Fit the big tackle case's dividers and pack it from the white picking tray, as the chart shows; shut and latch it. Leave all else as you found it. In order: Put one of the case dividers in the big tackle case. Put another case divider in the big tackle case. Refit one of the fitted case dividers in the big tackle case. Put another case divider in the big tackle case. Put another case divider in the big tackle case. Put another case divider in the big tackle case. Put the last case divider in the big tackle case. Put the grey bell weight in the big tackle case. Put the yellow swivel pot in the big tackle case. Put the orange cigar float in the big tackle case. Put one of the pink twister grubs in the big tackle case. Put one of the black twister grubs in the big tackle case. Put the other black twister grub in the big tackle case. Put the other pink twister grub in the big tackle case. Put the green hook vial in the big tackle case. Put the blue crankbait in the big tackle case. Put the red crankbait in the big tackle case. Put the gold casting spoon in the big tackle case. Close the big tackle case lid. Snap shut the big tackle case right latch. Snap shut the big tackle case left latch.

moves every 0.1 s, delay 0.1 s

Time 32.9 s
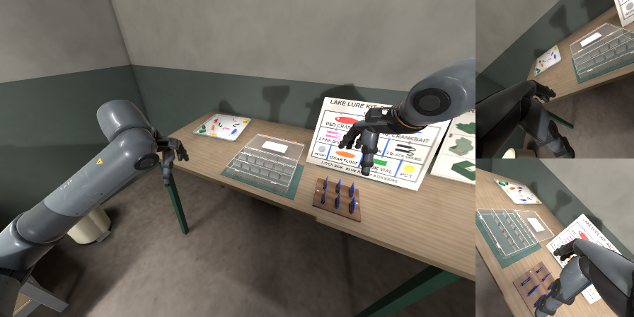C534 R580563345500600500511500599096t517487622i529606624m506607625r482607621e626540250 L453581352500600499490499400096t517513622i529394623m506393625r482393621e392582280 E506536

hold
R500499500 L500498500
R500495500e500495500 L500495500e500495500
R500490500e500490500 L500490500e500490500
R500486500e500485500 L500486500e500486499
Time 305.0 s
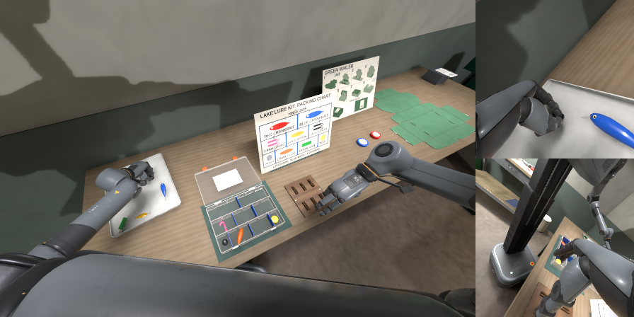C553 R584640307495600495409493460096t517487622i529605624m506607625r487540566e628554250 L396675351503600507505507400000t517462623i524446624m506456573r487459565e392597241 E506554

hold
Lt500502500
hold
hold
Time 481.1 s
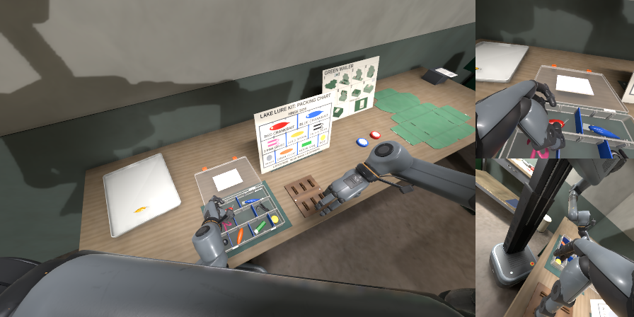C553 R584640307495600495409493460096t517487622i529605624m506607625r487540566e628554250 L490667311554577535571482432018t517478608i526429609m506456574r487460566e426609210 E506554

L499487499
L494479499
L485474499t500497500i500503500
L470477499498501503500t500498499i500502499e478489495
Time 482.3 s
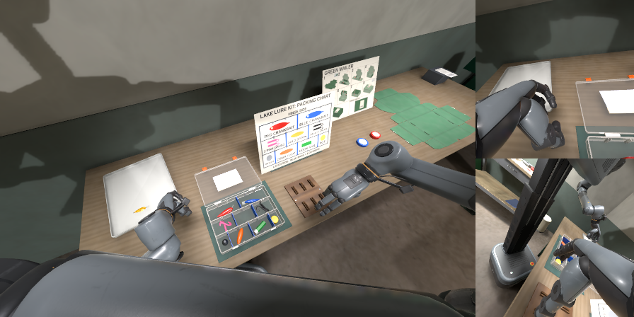C553 R584640307495600495409493460096t517487622i529605624m506607625r487540566e628555250 L448656310536591521571488430014t517475608i526433609m506456575r487460567e401593207 E506554

L446499499494502511500e477474504
L446500499494502511500e479475504
L447500499494502511500e481476505
L447501499494502511500e484477505
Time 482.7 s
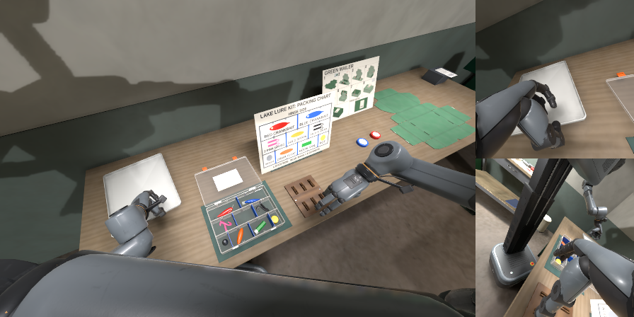C553 R584640307495600495409493460096t517487622i529605624m506607625r487540566e628555250 L424656309522597511570493429015t517475608i526433609m506456575r487460567e391582209 E506554

L447501498494502511500e486477505
L453501499495502510500e489481505
L459503499496501509500e491486505
L467507499497501507500e495493504
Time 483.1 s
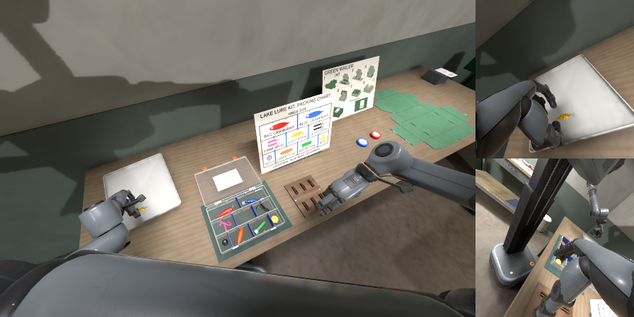C553 R584640307495600495409493460096t517487622i529605624m506607625r487540566e628555250 L401656308507600502568497427015t517475608i526433609m506456575r487460567e385572211 E506554

L476510499e498498503
L487512500500500502500e501504502
L496512500e502507502
L501510500
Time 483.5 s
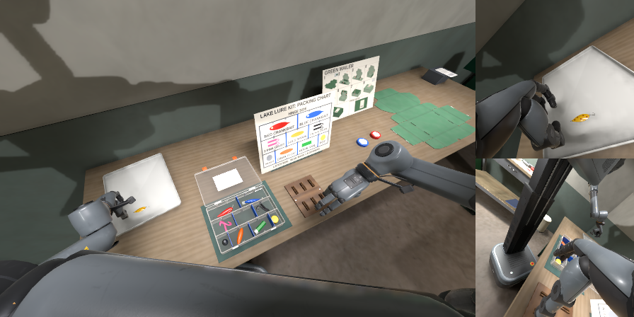C553 R584640307495600495409493460096t517487622i529605624m506607625r487540566e628554250 L390660308501600500568499426015t517475608i526433609m506456575r487460567e384571212 E506554

L501507500
L500504500
hold
hold
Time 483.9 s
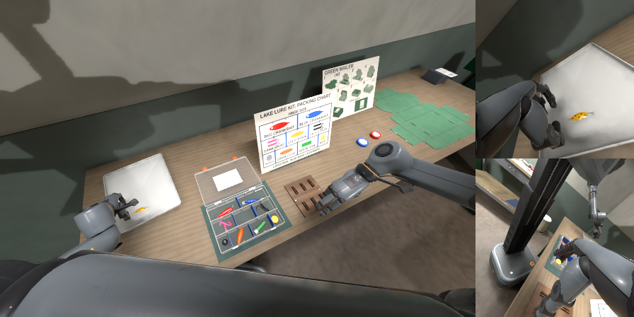C553 R584640307495600495409493460096t517487622i529605624m506607625r487540566e628554250 L390663308500600500568500426015t517475608i526433609m506456575r487460567e384573213 E506554

hold
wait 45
L508507505500499500500t500498500i500501500
L516514511i500502499m500500499r500500499
L521519515500498500500i500501500m500500501r500501500
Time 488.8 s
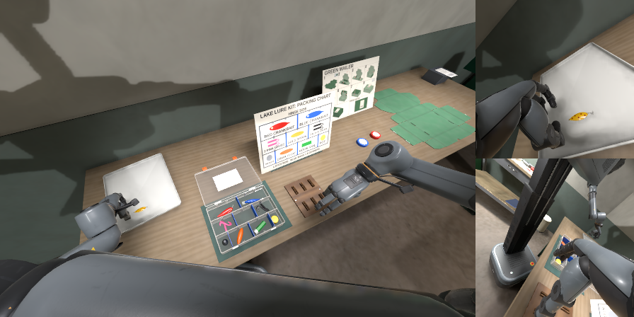C553 R584640307495600495409494459096t517487622i529605624m506607625r487540566e628554250 L391664308500600500568500427014t517475608i526433609m506456575r487460567e385575214 E506554

L522521516500498500500t500498499i500502499m500500499r500500499
L518523513t500499500i500500501m500500501r500500501
L511522507t500501500
L505518502t500501501e505511507
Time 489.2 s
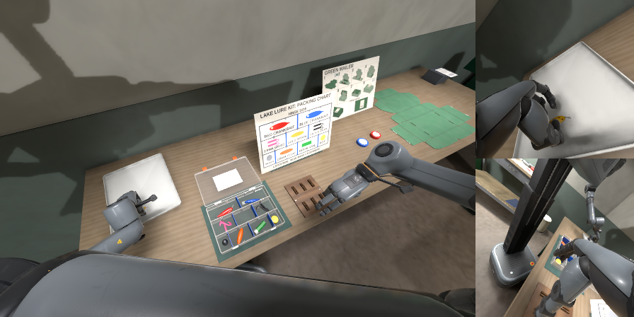C553 R584640307495600495409493460096t517487622i529605624m506607625r487540566e628554250 L400674314500600500570500428011t518473607i526435608m506456574r487460566e389587219 E506554

L502514500t500501500
L500507500
Lr500500499
hold
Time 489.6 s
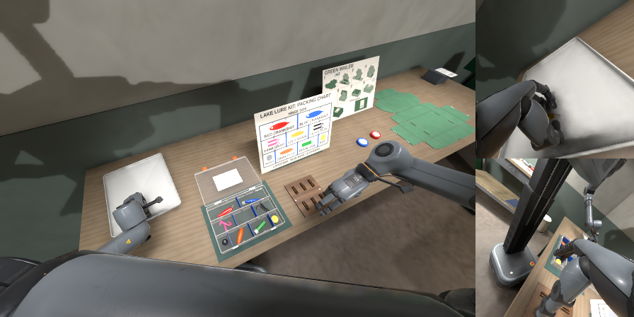C553 R584640307495600495409493460096t517487622i529605624m506607625r487540566e628554250 L401679315500600500569500428012t517474607i526434609m506456575r487460567e391590222 E506554

Li500499500
hold
hold
hold
hold
Lt500500501
hold
hold
hold
Lt499501501
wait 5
Lt500498500i500503500
Lt500496500i500505500
L499502500
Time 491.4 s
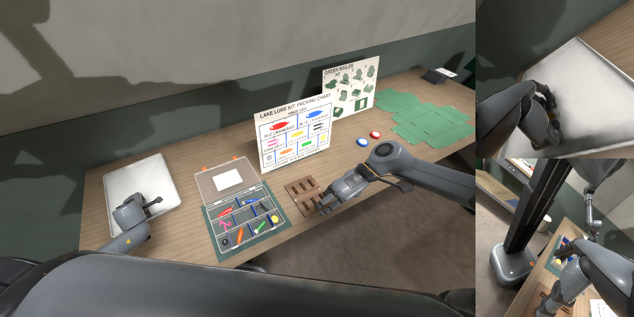C553 R584640307495600495409493460096t517487622i529605624m506607625r487540566e628554250 L401679315500600500569500428011t517473607i526434609m506456575r487460566e391590222 E506554

Li500505500
Lt500498500i500505500
hold
Lt500498500i500504500
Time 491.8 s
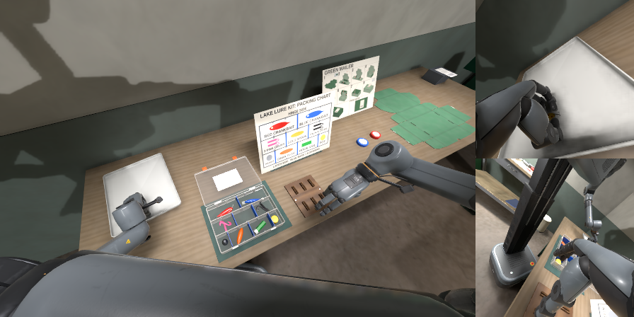C553 R584640307495600495409493460096t517487622i529605624m506607625r487540566e628554250 L401679315500600500569500428004t517469607i525441609m506456575r487460566e391590222 E506554

Lt500498501i500504501
Lt500497501i500504501
Lt500497501i500504501
Lt500496500i500504500
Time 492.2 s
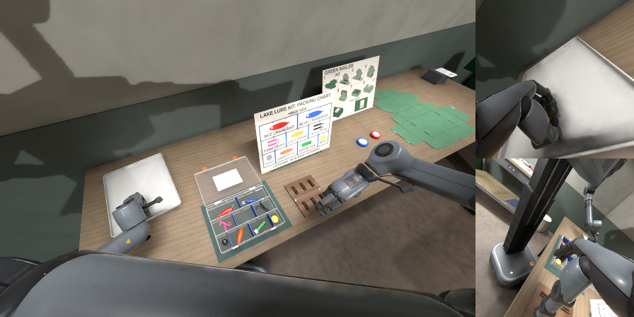C553 R584640307495600495409493460096t517487622i529605624m506607625r487540566e628554250 L401679315500600500569500428000t518466607i525446609m506456575r487460566e391590222 E506554

Lt500496500
Lt500501500i500501500
Lt500499499i500502498m500500498r500500499
Lt501498499i500503498m500500497r500500497
Li500504498
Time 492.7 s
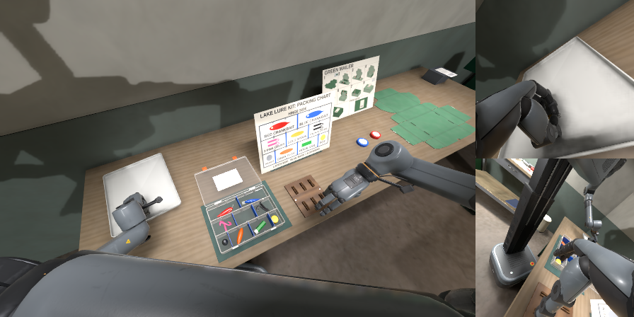C553 R584640307495600495409493460096t517487622i529605624m506607625r487540566e628554250 L401679315500600500569500428000t517464607i524449608m506456574r487460566e391590222 E506554

Lm500500497r500500497
Lm500500497r500500497
hold
Lm500500497r500500497
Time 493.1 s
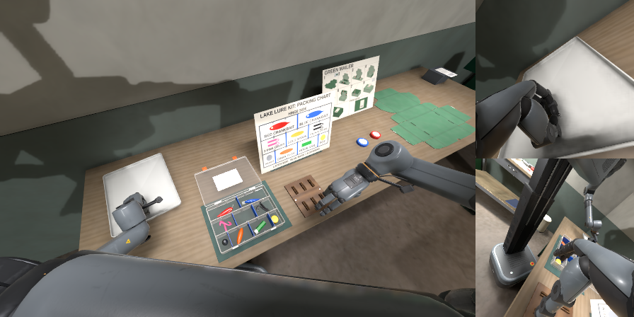C553 R584640307495600495409493459096t517487622i529605624m506607625r487540566e628554250 L401679315500600500569500428000t517464607i524450608m506456570r487460562e391590222 E506554

hold
Lm500500497r500499498
hold
Lm500500497r500499499
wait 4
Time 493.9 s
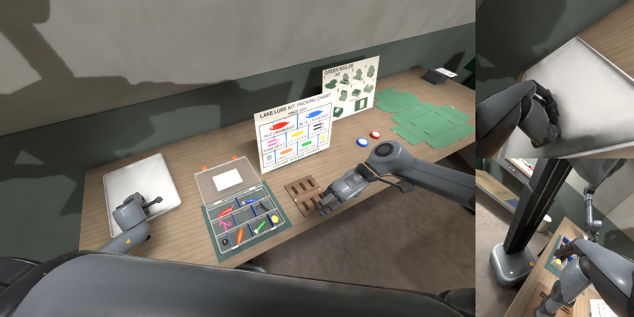C553 R584640307495600495409493460096t517487622i529605624m506607625r487540566e628554250 L401679315500600500569500428000t517464607i524450608m506456565r487458558e391590222 E506554

L500497499
L500493499
L500486500t500497499r500499499
L500480501
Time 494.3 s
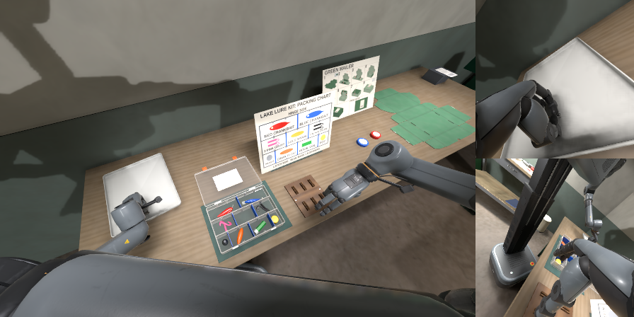C553 R584640307495600495409493460096t517487622i529605624m506607625r487540566e628554250 L401677315500600500570500428000t518463607i524451608m506456565r487458558e391590221 E506554

L500477500
L500477500i500503499e492486498
L500479500
L500484500t501497500
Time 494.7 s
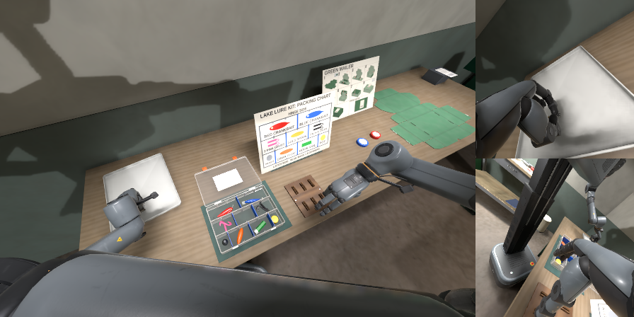C553 R584640307495600495409493459096t517487622i529605624m506607625r487540566e628555250 L401668315500600500569500428000t517462606i524451608m506456565r486458558e388585220 E506554

L500492500i500503498
hold
Lt501497499
hold
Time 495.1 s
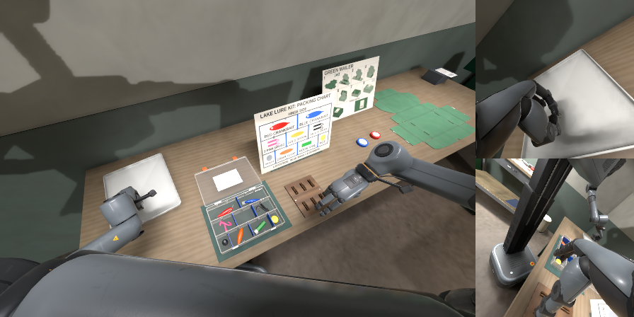C553 R584641307495600495409493460096t517487622i529605624m506607625r487540566e628555250 L401665315500600500570500428000t517462607i524451609m506456565r486458558e387583219 E506554

L500500500
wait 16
L503488500
L508476499
L522474497501500497500e497494497
L536479496502501495500e501501497
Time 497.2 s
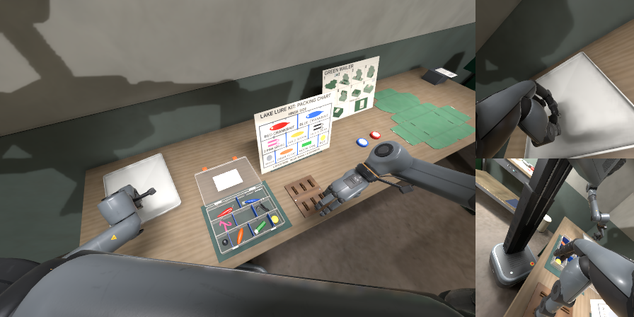C553 R585640307495600495409493460096t517487622i529605624m506607625r487540566e628555250 L403660315500600500570500428000t517462607i524451609m506456565r486458558e386582218 E506554

L546488495503501494500e507510497
L552495495503501493500e512518498
L555499494503501493500e515522500
L555499494504501493500e516522501
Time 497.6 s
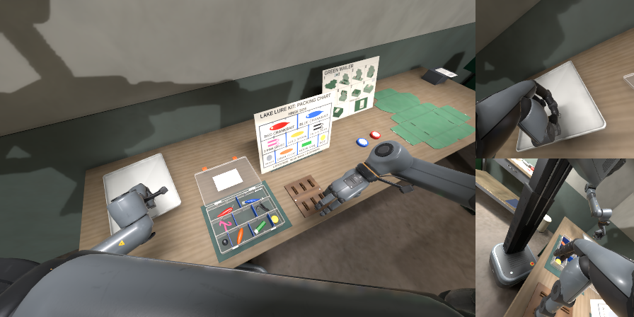C553 R584640307495600495409494460096t517487622i529605624m506607625r487540566e628554250 L421654313509600504569497427000t517462607i524451609m506456565r486458558e389585217 E506554

L554499494504501492500
L554500494503502492500
L554500495503502492500e521523503
L554499495504501492500e522522504
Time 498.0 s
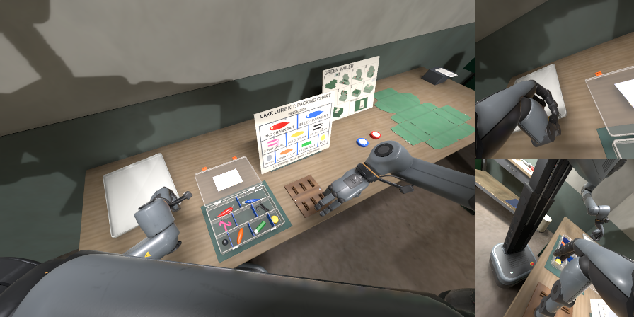C553 R584640307495600495409494459096t517487622i529605624m506607625r487540566e628554250 L446654311519598509567494426000t517462607i524451609m506456565r486458558e397595218 E506554

L554499494504501492500e524521504
L554500494503501492500e526520504
L554500494503502493500e527519505
L554500494503502493500e528518505
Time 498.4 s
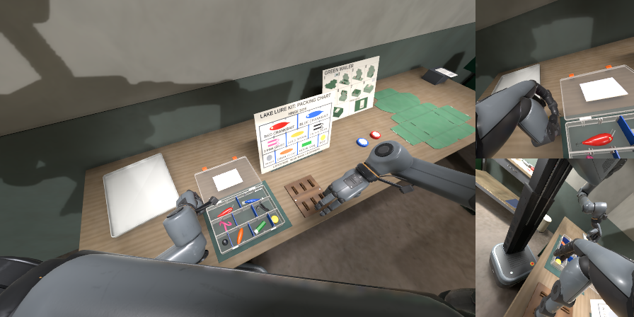C553 R584640307495600495409494460096t517487622i529605624m506607625r487540566e628554250 L469653309530594514565491425000t517462607i524451609m506456565r486458558e408605219 E506554

L554500494503501492500e528517505
L552500495503501492500e528515506
L548500495503502493500e526512506
L542502496503501494500e523509505
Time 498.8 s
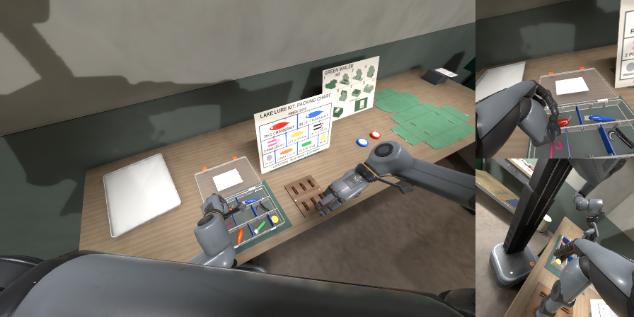C553 R584640307495600495409493459096t517487622i529605624m506607625r487540566e628554250 L493653306540590518562488423000t517462607i524451609m506456565r486458558e420612222 E506554

L533506496502501495500e519507505
L524509497e514505504
L512511499e507503503
L504510500e502501502
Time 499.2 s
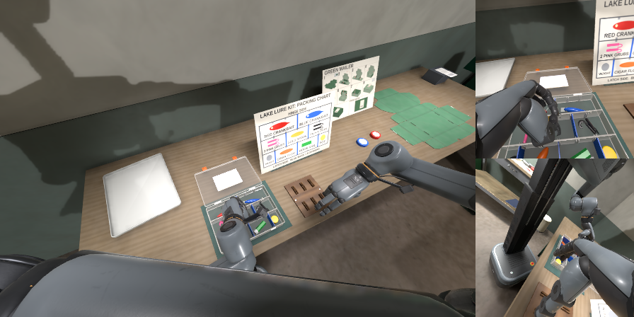C553 R584640307495600495409493459096t517487622i529605624m506607625r487540566e627554250 L508655305545587520560486421000t517462607i524451609m506456565r486458558e428615224 E506554

L500509500
L499506500
L499503500
hold
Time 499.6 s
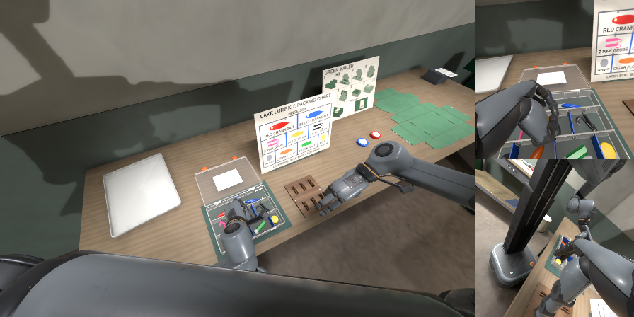C553 R584640307495600495409493460096t517487622i529605624m506607625r487540566e628554250 L510659305546587520560486421000t517462607i524451609m506456565r486458558e429616225 E506554

hold
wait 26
L500501500
L500507500
L500513501
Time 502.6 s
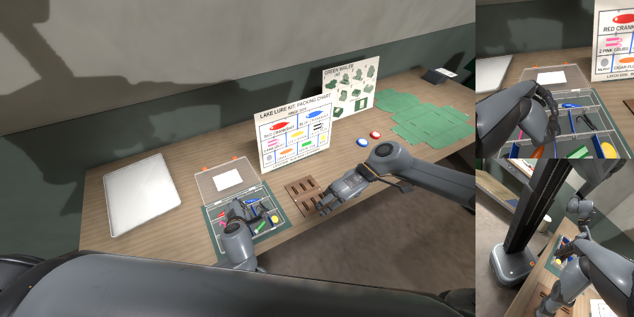C553 R584640307495600495409493460096t517487622i529605624m506607625r487540566e628554250 L509660305546587520560486421000t517462607i524451609m506456565r486458558e429616225 E506554

L500516501
L500515500
L500513500
L500509500
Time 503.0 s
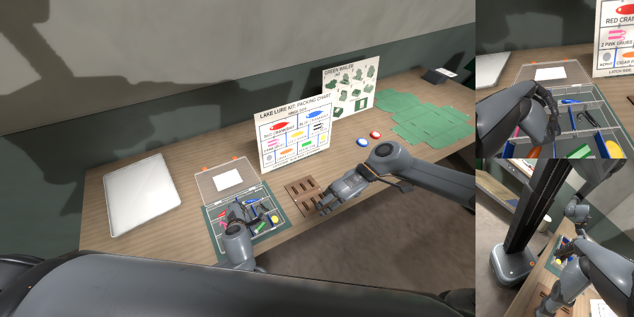C553 R584640307495600495409493460096t517487622i529605624m506607625r487540566e628554250 L509666305546587520560486421000t517462607i524451609m506456565r486458558e429616225 E506554

L500504500t500500499i500499499m500500502r500501502
Lt500506500i501491500m500500506r500502506
Lt500510501i501486500m500501508r500502508
Li501486501m500500507
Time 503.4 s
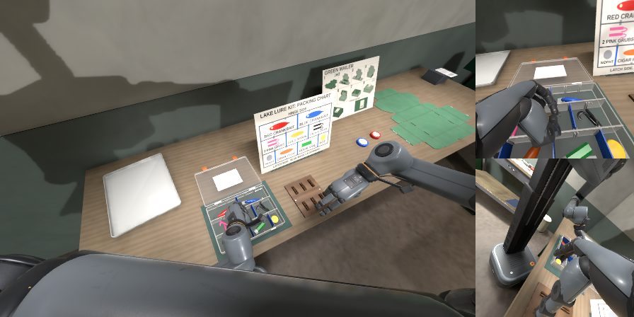C553 R584640307495600495409493460096t517487622i529605624m506607625r487540566e628554250 L510668305546587520560486421000t517464607i525446608m506456569r487459561e429616225 E506554

Li501490501m500500505r500500504
Li501494500
hold
hold
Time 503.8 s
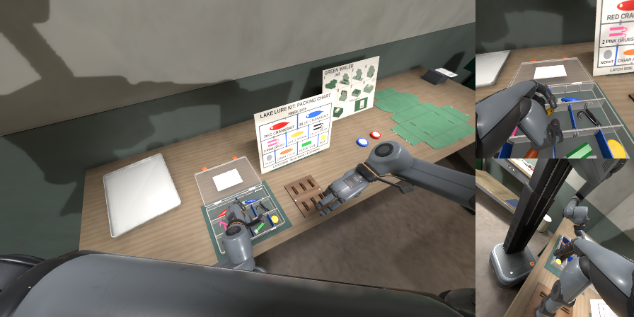C553 R584640307495600495409493460096t517487622i529605624m506607625r487540566e628554250 L509668305546587520560486421010t517471608i526433609m506457575r487460567e429616225 E506554

hold
Li500501500
Li500502500
hold
Li500502501
Li500502501
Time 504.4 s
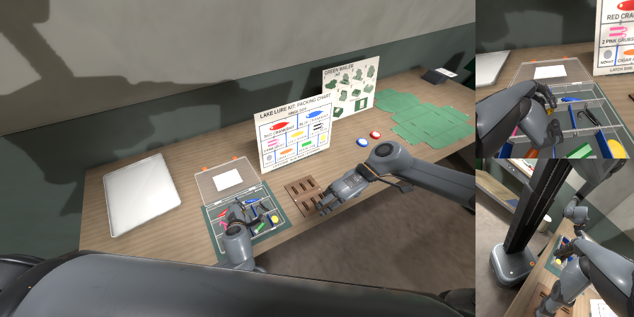C553 R584640307495600495409493460096t517487622i529605624m506607625r487540566e628554250 L509668305546587520560486421010t517472608i526434609m506457575r487460567e429616225 E506554

Li500502500
hold
hold
Li500501500
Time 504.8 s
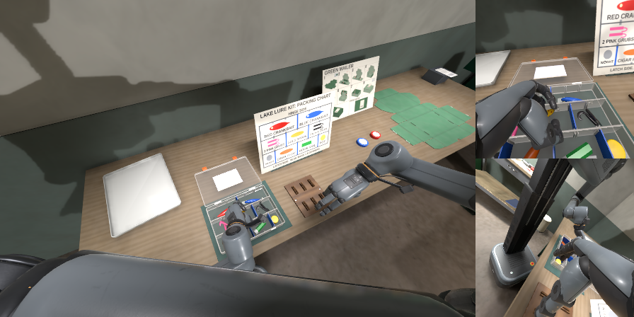C553 R584640307495600495409493460096t517487622i529605624m506607625r487540566e628554250 L509668305546587520560486421009t517471608i526436609m506457575r487460567e429616225 E506554

hold
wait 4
Li500499500
hold
hold
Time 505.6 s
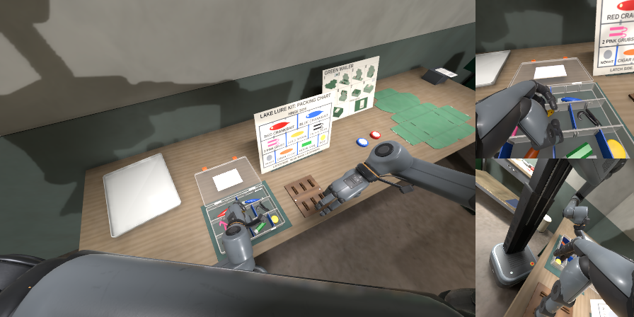C553 R584640307495600495409493460096t517487622i529605624m506607625r487540566e628554250 L509668305546587520560486421008t517471608i525436609m506457575r487460567e429616225 E506554

Li500500499
Li500500499
hold
hold
